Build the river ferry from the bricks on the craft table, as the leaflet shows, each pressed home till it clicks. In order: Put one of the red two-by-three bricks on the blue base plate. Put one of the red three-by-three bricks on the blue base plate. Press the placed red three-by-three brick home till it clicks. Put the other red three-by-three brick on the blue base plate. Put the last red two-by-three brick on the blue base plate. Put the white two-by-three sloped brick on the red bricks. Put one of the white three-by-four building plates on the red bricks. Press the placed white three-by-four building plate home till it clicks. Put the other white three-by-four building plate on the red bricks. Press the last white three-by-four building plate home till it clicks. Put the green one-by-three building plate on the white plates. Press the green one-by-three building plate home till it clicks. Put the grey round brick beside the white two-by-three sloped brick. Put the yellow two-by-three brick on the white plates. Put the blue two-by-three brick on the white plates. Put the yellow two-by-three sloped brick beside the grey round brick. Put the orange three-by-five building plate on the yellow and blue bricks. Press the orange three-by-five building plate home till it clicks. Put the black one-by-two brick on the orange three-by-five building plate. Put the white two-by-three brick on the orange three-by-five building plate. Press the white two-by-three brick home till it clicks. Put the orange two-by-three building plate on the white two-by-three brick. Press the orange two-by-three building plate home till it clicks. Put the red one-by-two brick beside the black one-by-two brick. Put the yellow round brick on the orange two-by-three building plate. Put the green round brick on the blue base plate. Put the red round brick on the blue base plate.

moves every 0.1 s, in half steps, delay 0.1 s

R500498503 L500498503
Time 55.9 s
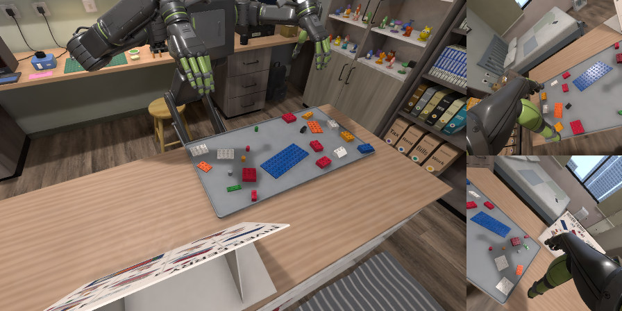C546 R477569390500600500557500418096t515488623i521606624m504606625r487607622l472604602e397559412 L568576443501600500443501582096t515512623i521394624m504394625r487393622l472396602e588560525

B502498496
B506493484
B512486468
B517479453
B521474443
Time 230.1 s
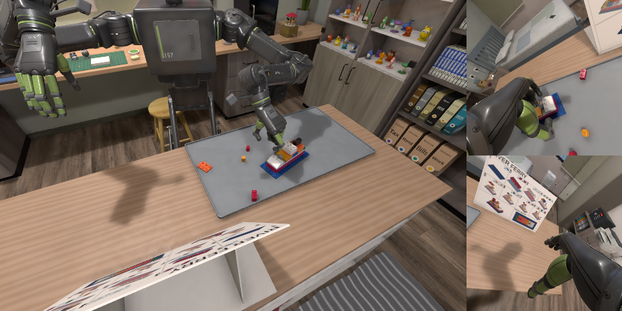C546 R401570363500600500516500401096t515488623i521606624m504606625r487607622l472604602e338560418 L524621379500600499430500572034t516487610i515420611m506456574r490459566l478461559e559590447

L383504499500490500500e425498421
L385506497500490500500e426476423
L388516498500490500500e426460426
L390528498501492502500e421456432
L402546500501492502500e423464445
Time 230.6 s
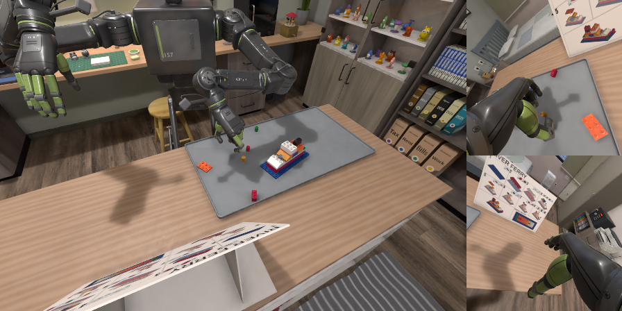C546 R401570363500600500516500401096t515488623i521606624m504606625r487607622l472604602e338560418 L492624378500600499424501565034t516487610i515420611m506456574r490459566l478461559e539584427

L419560499500492500500e427482460
L450558500e449492476
L478544501e476502491
L496526501
L502516503
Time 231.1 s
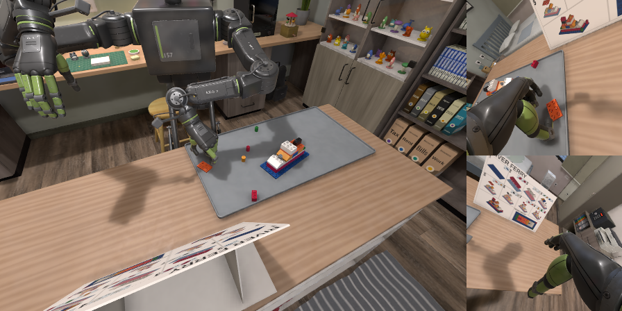C546 R401570363500600500516500401096t515488623i521606624m504606625r487607622l472604602e338559418 L476638377501600500421501562034t516487610i515420611m506456574r490459566l478461559e527582421

L502508503
hold
hold
hold
L501498502
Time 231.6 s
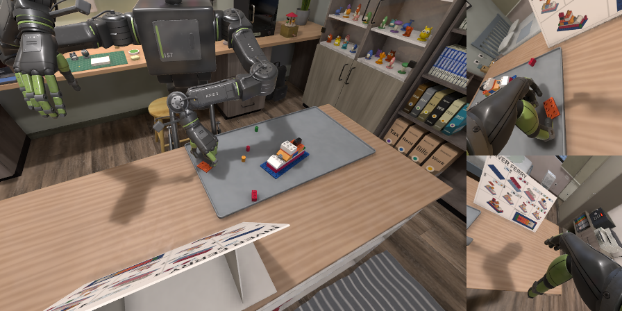C546 R401570363500600500516500401096t515488623i521606624m504606625r487607622l472604602e338560418 L476640377500600499421501562034t516487610i515420611m506456574r490459566l478461559e527583421

hold
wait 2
L502510503
L502522503
L502528503
L501526502
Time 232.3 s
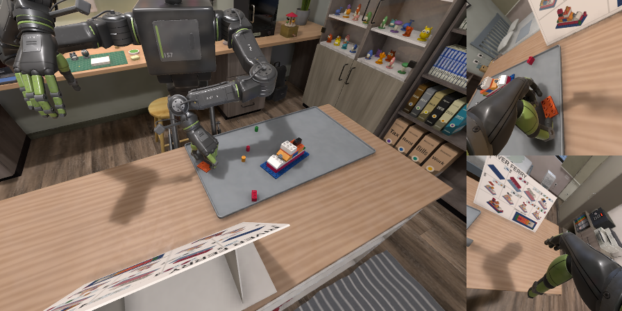C546 R401570363500600500516500401096t515488623i521606624m504606625r487607622l472604602e338560418 L476644378500600500421500562034t516487610i515420611m506456574r490459566l478461559e527585422

L501520502
L501512502t500495496i501504496
L501506502
L502506503i501504497
Lt501497499i501504500
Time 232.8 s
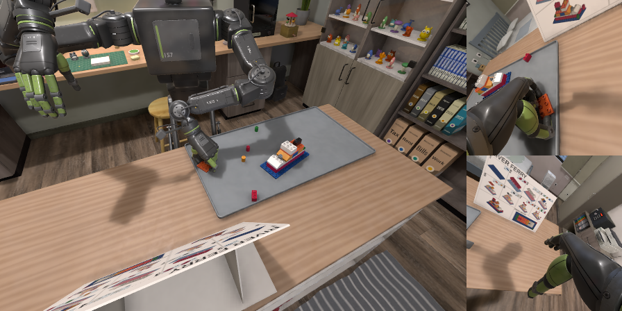C546 R401570364500600500516500401096t515488623i521606624m504606625r487607622l472604602e338560418 L476648377500600499421500562028t516483607i516423607m506456574r490459566l478461559e526587423

Lt501496499i501504499m500500499
Lt501492499i501508498m500500497r500500497l501499498
L501500502t500488497i501511496
Lt500489498m500500497r500500497l501499497
Lt501488497i502511497m500500497r500500497
Lm500500497l500500498
